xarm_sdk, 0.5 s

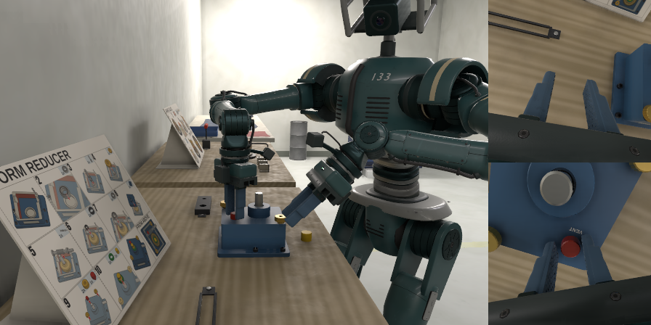R 476 -39 88, -1 -1 -100, -6 100 -1, 29. L 472 162 136, 61 -36 -70, -50 -86 0, 35. Base. Camera 958 761 392, -52 -83 -20, -85 53 1
right.set_servo_cartesian([476.0, -38.8, 88.2, -179.5, -0.6, -176.7])
right.set_gripper_position(225)
left.set_servo_cartesian([471.8, 162.3, 135.6, 179.7, -45.2, -30.1])
left.set_gripper_position(268)
base.move(0.0, 0.0, 0.0)

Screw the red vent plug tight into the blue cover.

right.set_servo_cartesian([475.8, -38.7, 88.0, -179.6, -0.6, -176.5])
right.set_gripper_position(147)
left.set_servo_cartesian([471.6, 162.3, 135.5, 179.9, -45.3, -30.2])
base.move(0.0, 0.2, 0.0)
